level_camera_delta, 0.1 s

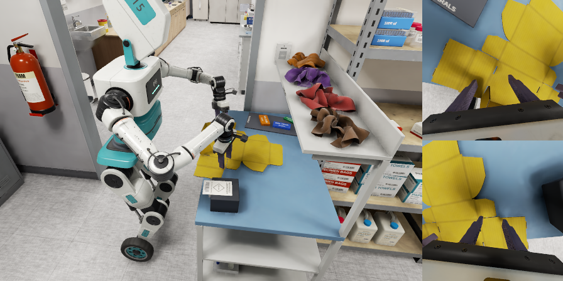R 85 757 892, 8 97 24, -51 24 -82, 56. L 83 758 1173, 13 97 -23, 36 -26 -90, 90. Base. Camera 1621, 1 58 81, 100 -2 0

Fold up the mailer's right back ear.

R522503500489474500504 L503501485514522493513
